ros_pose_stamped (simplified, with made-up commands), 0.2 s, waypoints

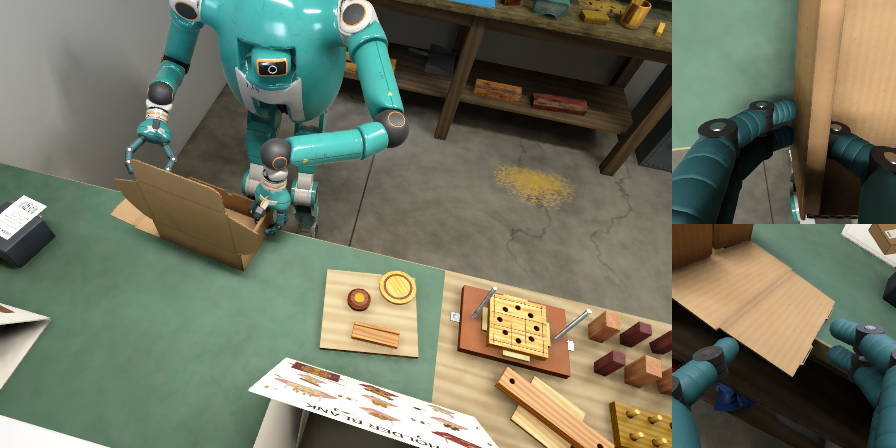R 439 -268 37, 88 12 -45, 32 -86 39, 70, tips 0 -44 145, 12 43 147, -12 43 147. L 549 114 33, 18 -6 -98, -21 -98 2, 3, tips 0 23 143, 12 3 144, -12 3 144. Base. Camera 1192 344 962, -60 -6 -80, -18 98 7
right_pose: {position: {x: 0.4393, y: -0.2676, z: 0.0375}, orientation: {x: 0.815, y: 0.248, z: 0.517, w: 0.083}}
right_gripper: {position: 0.0700}
right_thumb: {thumb_x: 0.0000, thumb_y: -0.0443, thumb_z: 0.1453}
right_index: {index_x: 0.0115, index_y: 0.0427, index_z: 0.1467}
right_middle: {middle_x: -0.0115, middle_y: 0.0428, middle_z: 0.1468}
left_pose: {position: {x: 0.5490, y: 0.1142, z: 0.0328}, orientation: {x: 0.990, y: -0.102, z: 0.095, w: 0.019}}
left_gripper: {position: 0.0032}
left_thumb: {thumb_x: 0.0000, thumb_y: 0.0233, thumb_z: 0.1434}
left_index: {index_x: 0.0115, index_y: 0.0029, index_z: 0.1438}
left_middle: {middle_x: -0.0115, middle_y: 0.0030, middle_z: 0.1438}
base: {forward: 0.0000, left: 0.0000, turn_left: 0.000}

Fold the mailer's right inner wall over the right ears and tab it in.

right_pose: {position: {x: 0.4368, y: -0.2727, z: 0.0304}, orientation: {x: 0.820, y: 0.239, z: 0.513, w: 0.092}}
right_gripper: {position: 0.0701}
right_thumb: {thumb_x: 0.0000, thumb_y: -0.0442, thumb_z: 0.1459}
right_index: {index_x: 0.0115, index_y: 0.0422, index_z: 0.1467}
right_middle: {middle_x: -0.0115, middle_y: 0.0425, middle_z: 0.1465}
left_pose: {position: {x: 0.5479, y: 0.1141, z: 0.0198}, orientation: {x: 0.991, y: -0.102, z: 0.089, w: 0.014}}
left_gripper: {position: 0.0000}
left_thumb: {thumb_x: 0.0000, thumb_y: 0.0030, thumb_z: 0.1358}
left_index: {index_x: 0.0115, index_y: 0.0175, index_z: 0.1362}
left_middle: {middle_x: -0.0115, middle_y: 0.0176, middle_z: 0.1360}
base: {forward: -0.0001, left: 0.0000, turn_left: 0.000}
